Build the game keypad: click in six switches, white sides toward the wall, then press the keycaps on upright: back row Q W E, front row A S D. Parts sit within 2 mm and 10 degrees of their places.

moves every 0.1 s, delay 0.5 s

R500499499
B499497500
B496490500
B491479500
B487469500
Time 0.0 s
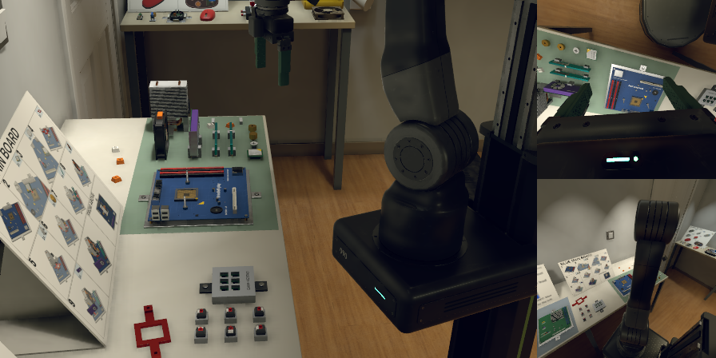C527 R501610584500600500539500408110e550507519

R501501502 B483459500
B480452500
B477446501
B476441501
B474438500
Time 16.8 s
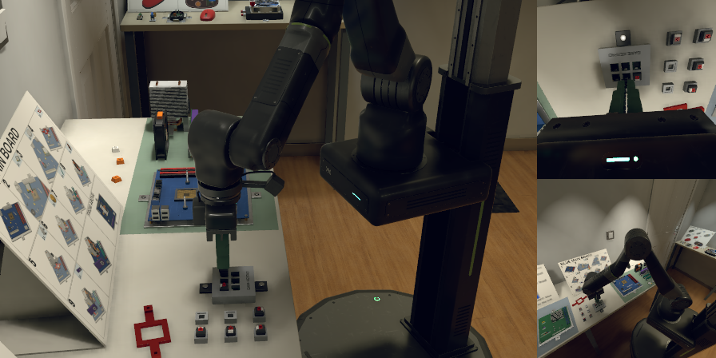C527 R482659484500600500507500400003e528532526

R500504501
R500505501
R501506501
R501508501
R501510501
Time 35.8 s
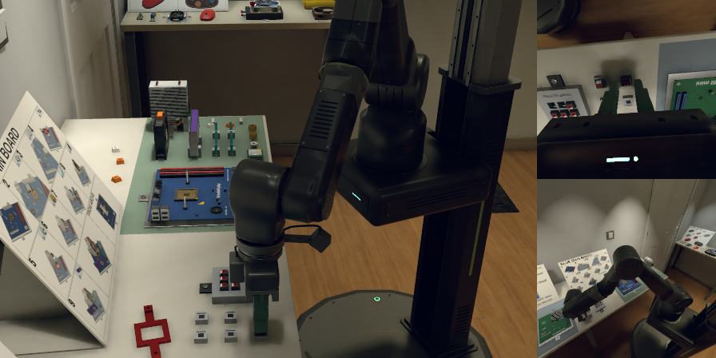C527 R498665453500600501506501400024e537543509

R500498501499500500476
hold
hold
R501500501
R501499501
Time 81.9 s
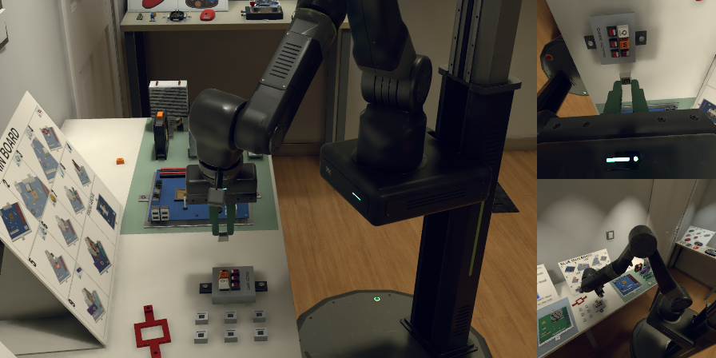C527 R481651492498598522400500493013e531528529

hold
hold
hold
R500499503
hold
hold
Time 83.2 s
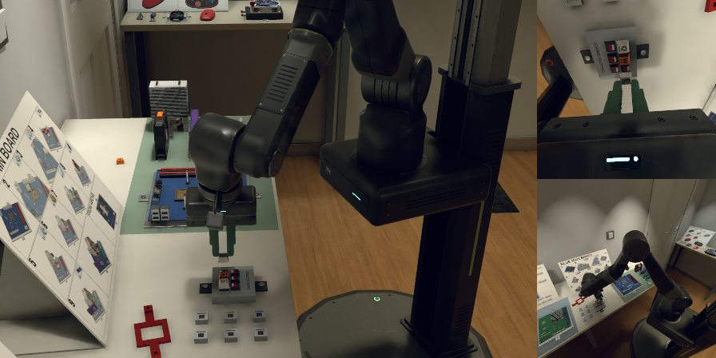C527 R481658491499598521400500494013e528533523

R500505501
R500506501
R501508502
R500510502
hold
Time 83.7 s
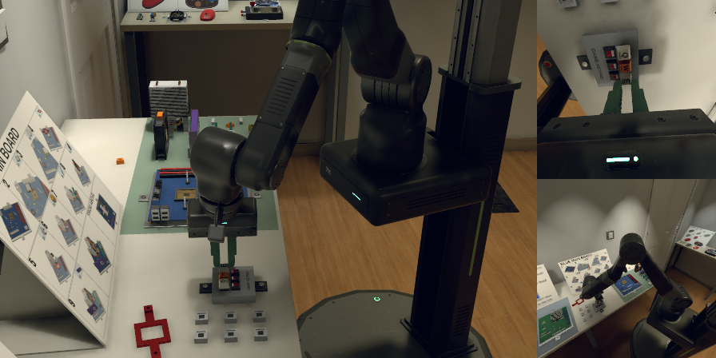C527 R481663491499598521400500494013e527536521

hold
R501504502
R501500501500500500505
R501499501
hold
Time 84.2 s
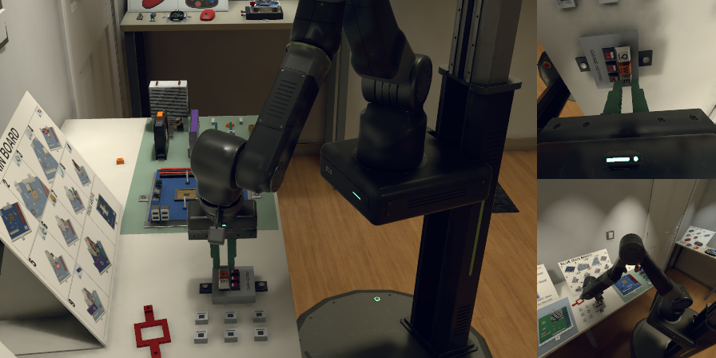C527 R481664491498598520400500493014e526537520

hold
R500498501
R500493501
R499487503500499500507
R496481509499494500500
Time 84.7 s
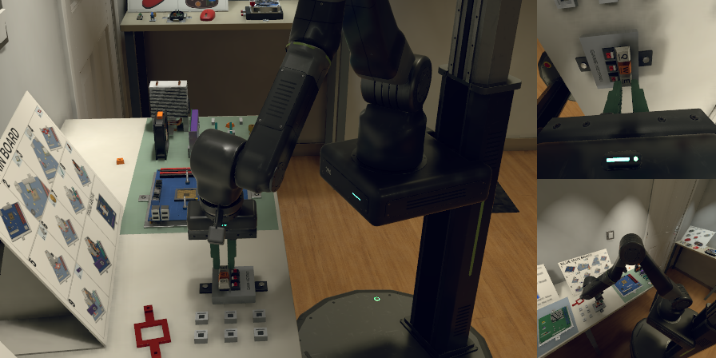C527 R481664491498598520400500493018e527537521

R491478518499486499500
R482480533497476499500
R474485546496468499500
R471491551496463498500
R472495550497461498500
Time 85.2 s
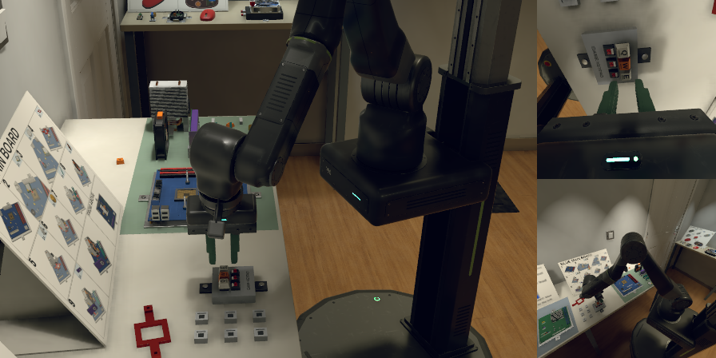C527 R481661491498598520400500492026e527535522

R473498547497460498500
R474498545498460498500
R475499544499460498500
R476499543499460498500
R477499541500460499500
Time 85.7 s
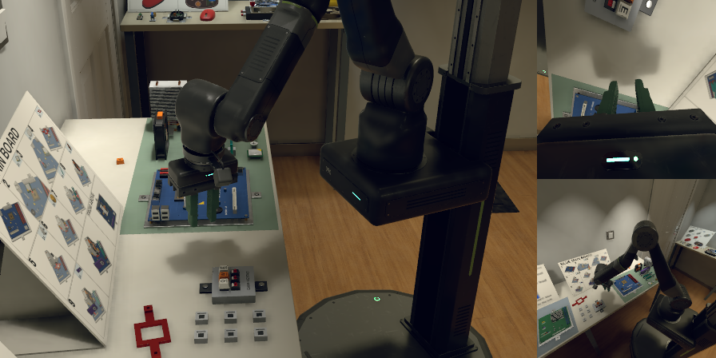C527 R468653514492599511422500437026e524525540

R477499540500459500500
R478499540500459500500
R477499541500460501500
R477500540500460502500
R477500540500460503500
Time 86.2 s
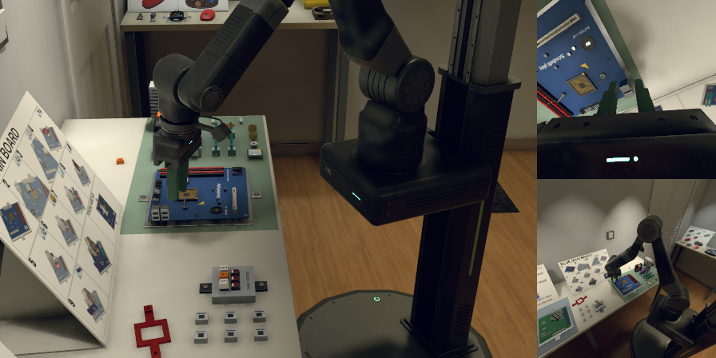C527 R454652537491600501484500401026e516523553

R477499541499460503500
R477499542497460503500
R476500543496460504500
R475500544494460504500
R474500546493461503500
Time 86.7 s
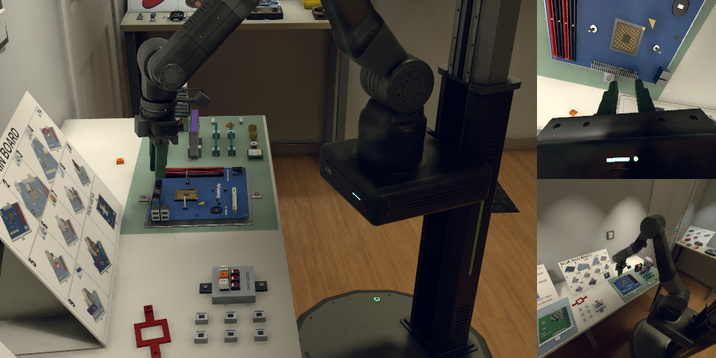C527 R442653556491599494549499413026e509524563

R472501548492461503500
R471504549491463502500
R472508548490467500500
R476515539492476500500
R482520528495485500500
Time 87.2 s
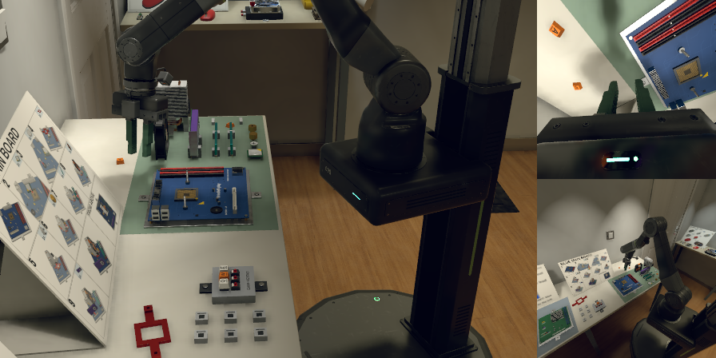C527 R428653581495598479597499474026e496531582

R491518513
R498514502
R501506498
R501502499
hold
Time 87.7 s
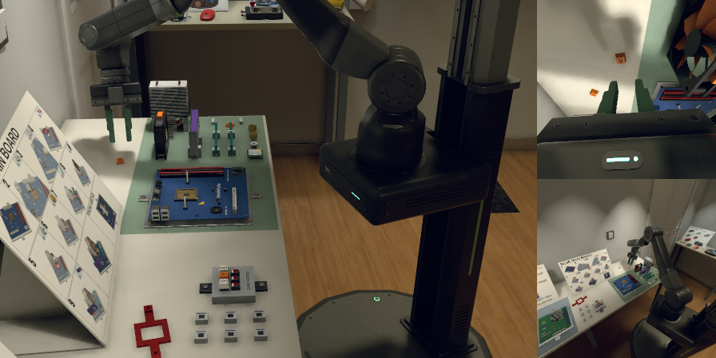C527 R414658602508594466597500523026e482546597

hold
hold
hold
hold
R502498498
hold
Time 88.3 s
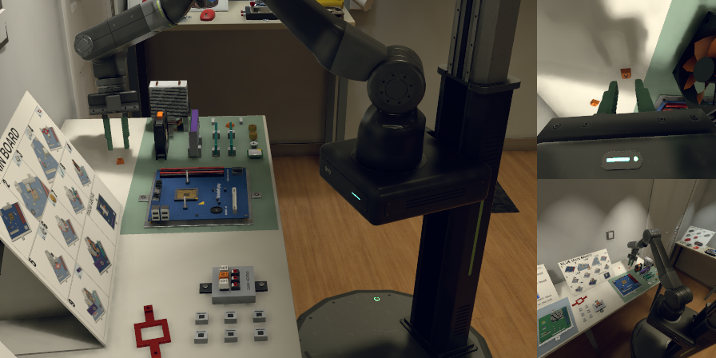C527 R413663604509593465597500526026e478552599

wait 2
R502507496
R502514493
R502514493
R502509496
R502505498
R502503498
hold
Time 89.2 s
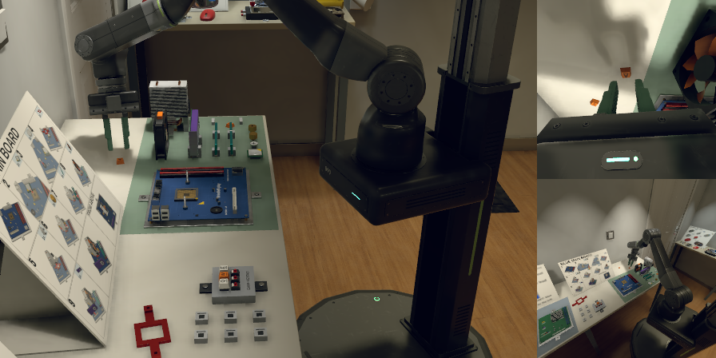C527 R413665603509593465597500526026e477553598

hold
hold
R501499500500500500497
hold
hold
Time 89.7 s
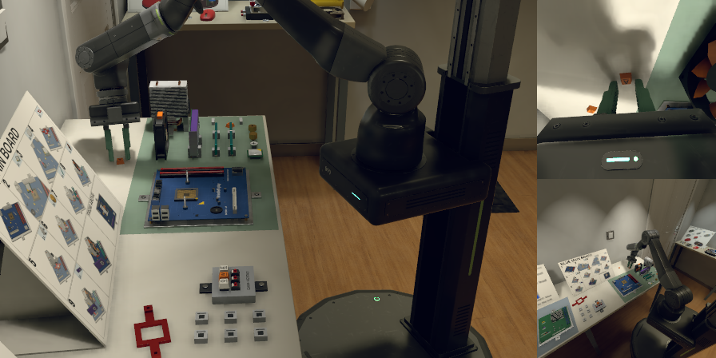C527 R414669601509593465597500526026e476555598

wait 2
R501499499500500500497
hold
R501499500500500500497
hold
R501499500500500500497
hold
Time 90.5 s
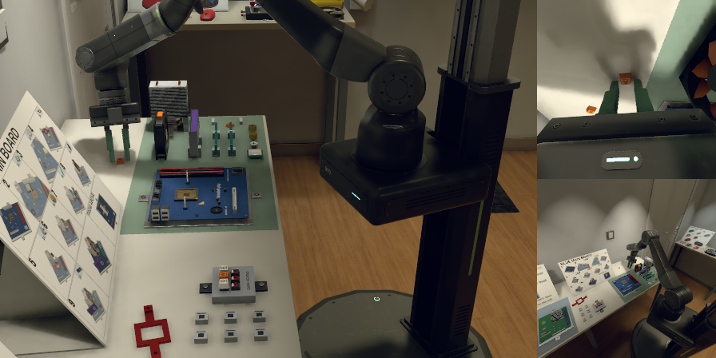C527 R414669601509593465597500526019e476555598

R501499499500500501497
hold
hold
hold
hold
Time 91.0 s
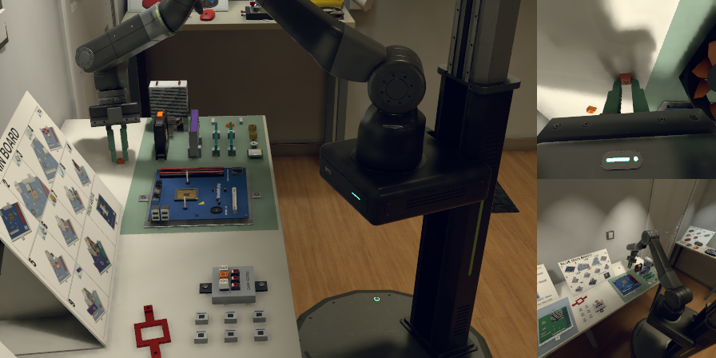C527 R414669601510593465597500526014e476555598

R501494501
R500488503501501500500
R501479503502503500500
R504471499504506501500
R514466483506511501500
R524467465508516501500
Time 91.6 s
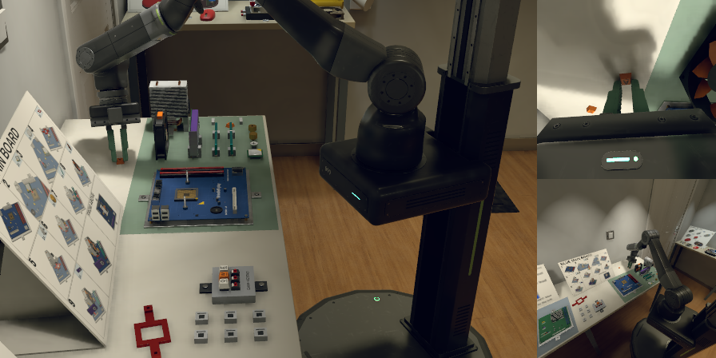C527 R414669601509593465597500526014e476554598

R530476453509519500500
R531485448509520500500
R531493446508522499500
R532497445507523499500
R533499444506524499500
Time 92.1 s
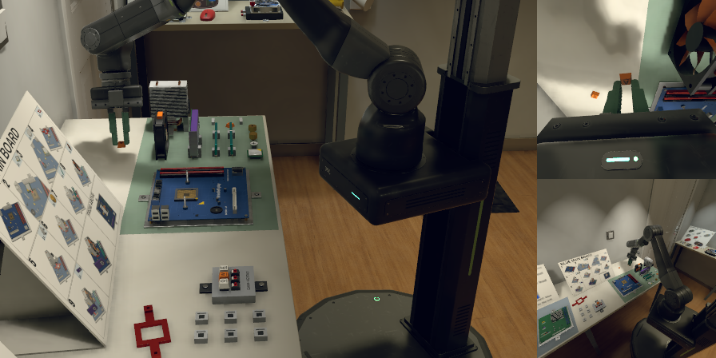C527 R417656598504595471599500513014e483545595

R533499444504525499500
R532499444502526498500
R532499444501527499500
R532500444500527500500
R533499444499527501500
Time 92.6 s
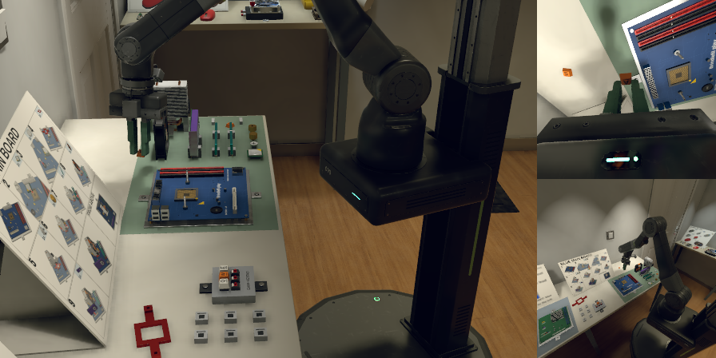C527 R435651567495599487595500470014e503526572

R533500444497527502500
R532499444496526503500
R532499445496525505500
R532500446496524506500
R532500446496522507500
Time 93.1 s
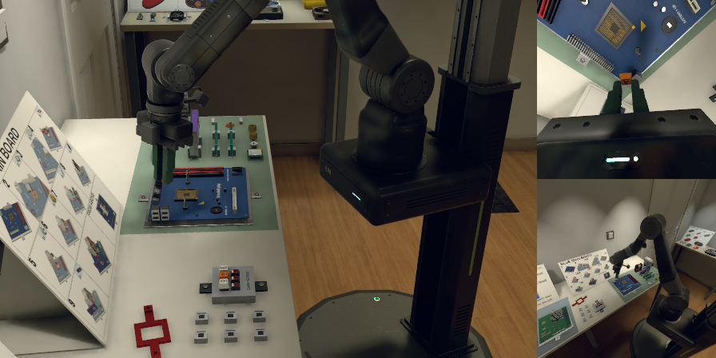C527 R452650537491599492570501429014e516522557

R531501446497521508500
R531503446497519509500
R530505448497516508500
R526508455498512506500
R520510464499507504500
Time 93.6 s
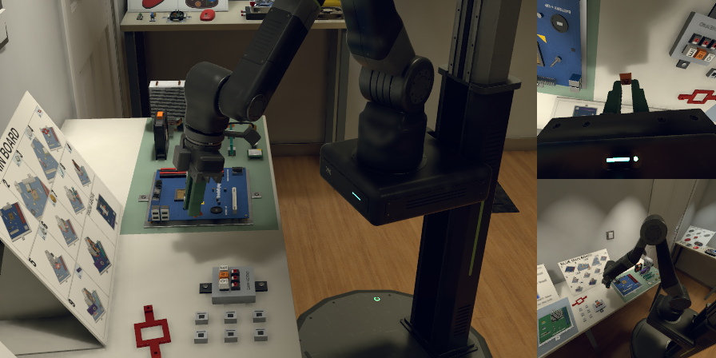C527 R467651510479598493536501407014e527521545

R512511478
R506510490499501500500
R502506498
hold
hold
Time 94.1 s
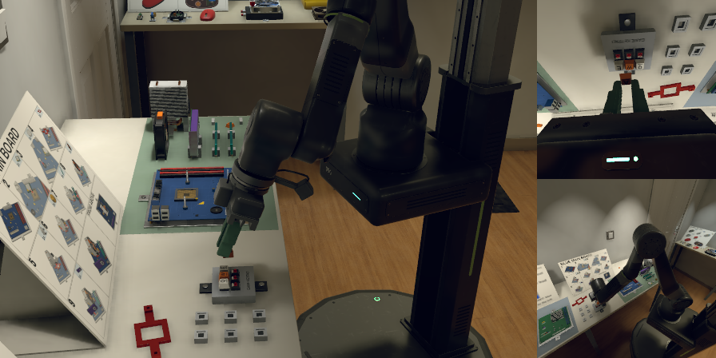C527 R482653483465594498508501400014e538525529

hold
hold
hold
R500499502
R499499503
hold
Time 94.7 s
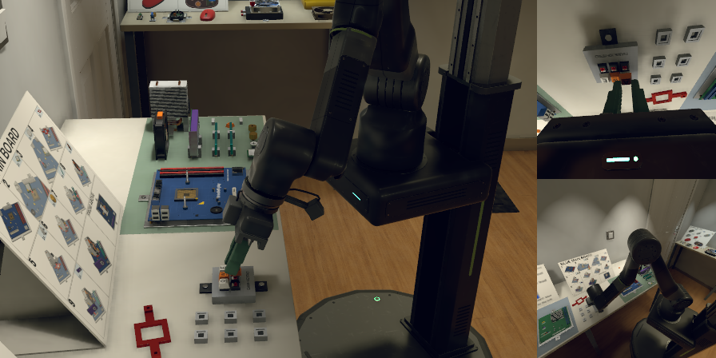C527 R485657479464593498507500400014e539529523

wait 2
R501506501
R500513501500499500500
R500513501
R500508501
R501506501
R500505501
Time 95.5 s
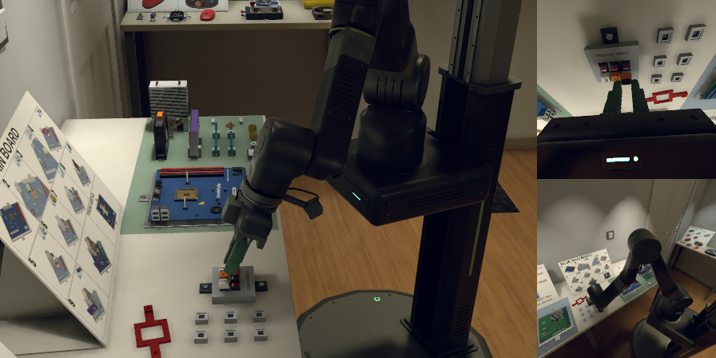C527 R484657479464593498507500400014e539529524

R500505501
R499505501
R499508501
R499509501
R499509501
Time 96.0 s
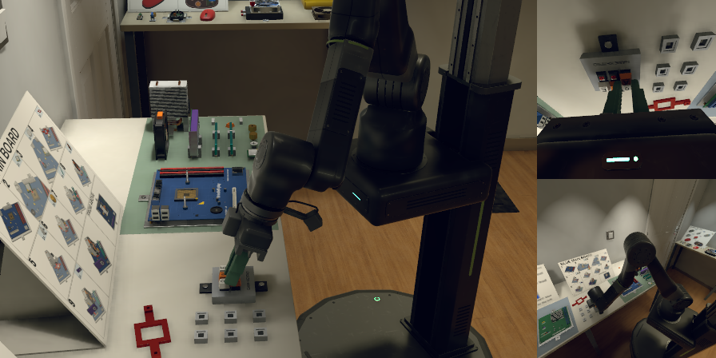C527 R484663479464593498508500400014e537532520

hold
hold
R499504501
R500500501500500499504
R500499501
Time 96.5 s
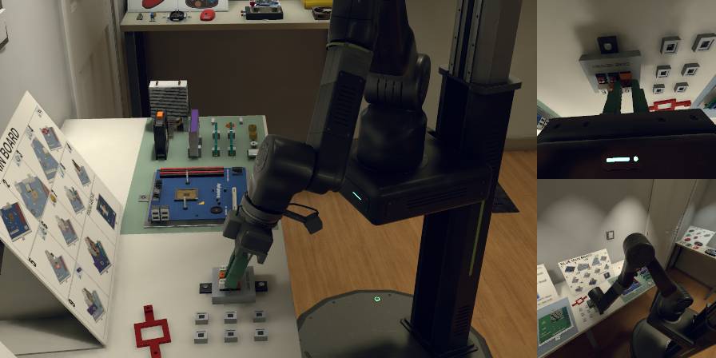C527 R484664479464593497508500400014e537533519

hold
hold
R500498502
R500493502
R500487503499500500507
R500479507499501500500
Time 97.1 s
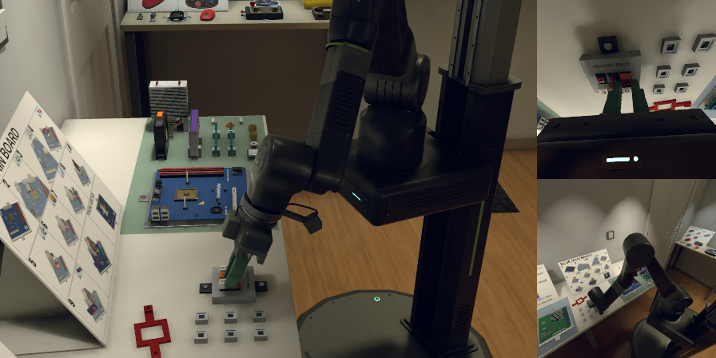C527 R484664479465593498508501400016e537533520

R498474517500503500500
R495478536500504499500
R490486554500505498500
R482493561500506498500
R474498560500507498500
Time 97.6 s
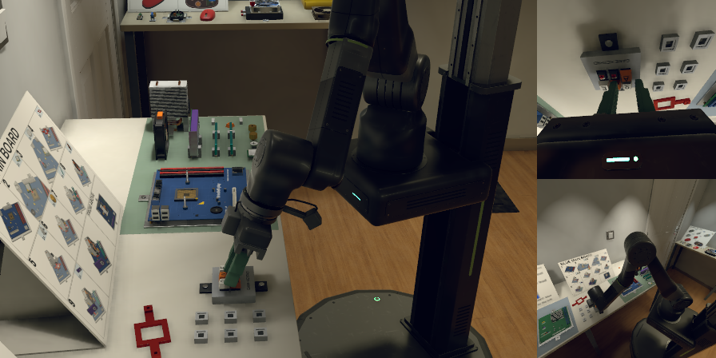C527 R484661479465593497508500400025e537531521

R468500557501508498500
R464500555501508498500
R461499553500508498500
R459499552500509498500
R458499551500509498500
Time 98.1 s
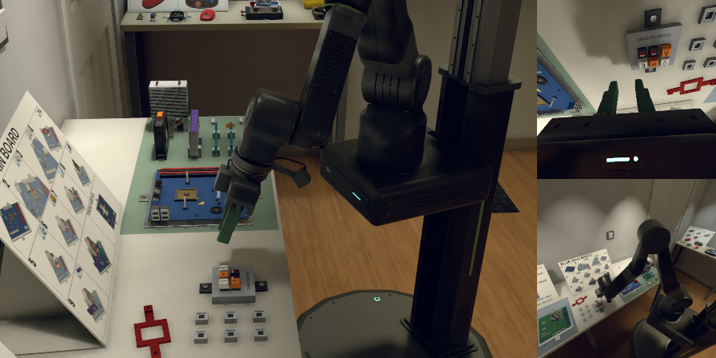C527 R478652503467594500499499400025e534521539

R456500549500509498500
R454500547500509498500
R453499546500508498500
R451499544500508498500
R450499542500508498500
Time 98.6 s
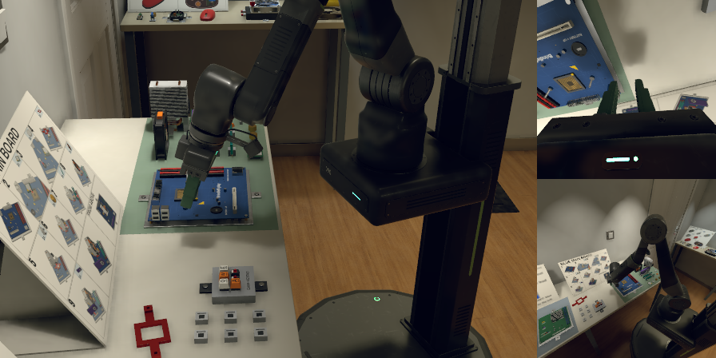C527 R458652531472596504484500401025e521521551

R448500540500508498500
R446500537500507499500
R446503535500506499500
R448508532499506499500
R457516527
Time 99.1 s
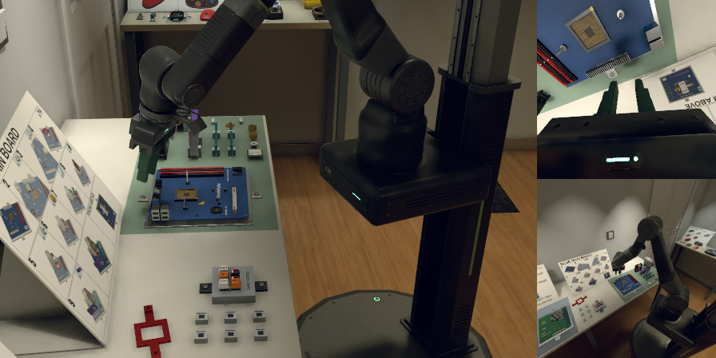C527 R436652553477597507470500405025e508526559

R468521519500502500500
R482519510
R492513505
R498506501
hold
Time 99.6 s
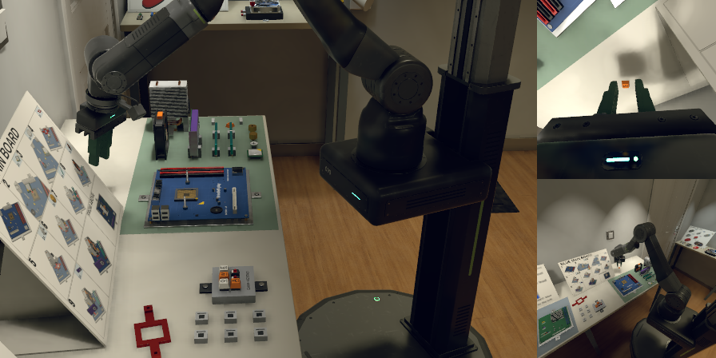C527 R407654573481598509458500409025e490539568

hold
hold
hold
R501499500
R501499499
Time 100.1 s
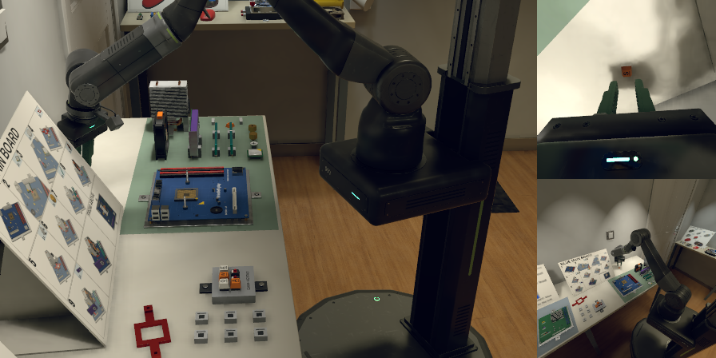C527 R397663578482598509457500410025e481549570

R502499499
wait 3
R499507500500501500500
R498513501
R498514501
R499509501
